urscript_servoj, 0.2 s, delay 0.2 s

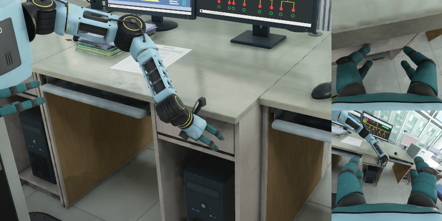R joints 2 49 5 131 121 -57 19, 388 -107 399, 18 98 -7, 92 -15 36, 112, tips 19 -66 131, 19 66 131, -19 66 131, -19 -66 131. L joints 67 46 -101 76 -139 80 35, 527 434 42, 15 65 -75, 98 -22 0, 69, tips 19 42 131, 19 -43 131, -19 -42 131, -19 43 132. Torso joints 589. Camera 1237 -691 841, -54 70 -46, 81 58 -7
servoj([0.0326, 0.8490, 0.0837, 2.2938, 2.1157, -0.9958, 0.3381]) # right
rq_move(0) # right
set_thumb([0.019, -0.066, 0.131]) # right
set_index([0.019, 0.066, 0.131]) # right
set_middle([-0.019, 0.066, 0.131]) # right
set_ring([-0.019, -0.066, 0.131]) # right
servoj([1.1678, 0.8053, -1.7578, 1.3229, -2.4292, 1.4008, 0.6157]) # left
rq_move(98) # left
set_thumb([0.019, 0.042, 0.131]) # left
set_index([0.019, -0.043, 0.131]) # left
set_middle([-0.019, -0.042, 0.131]) # left
set_ring([-0.019, 0.043, 0.132]) # left
set_torso([0.589])

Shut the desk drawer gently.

servoj([1.1723, 0.7896, -1.7559, 1.3465, -2.4314, 1.4337, 0.6316]) # left
rq_move(33) # left
set_thumb([0.019, 0.054, 0.131]) # left
set_index([0.019, -0.061, 0.130]) # left
set_middle([-0.019, -0.054, 0.131]) # left
set_ring([-0.019, 0.054, 0.132]) # left
